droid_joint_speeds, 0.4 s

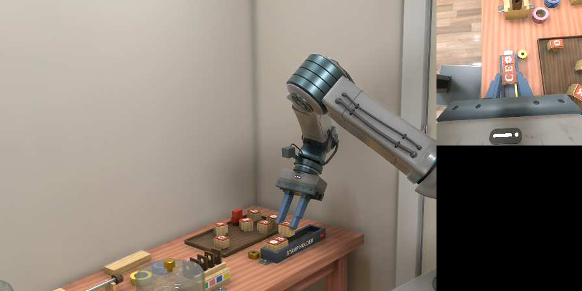R joints -25 54 -56 103 71 89 22, 543 14 74, -8 59 -80, 99 12 0, 30. Torso joints 480. Camera -575 1154 686, 74 -62 -25, -65 -76 -3

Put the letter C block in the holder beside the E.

[0.02, 0.06, 0.07, 0.03, 0.05, -0.07, -0.06, 0.99, 0.000]
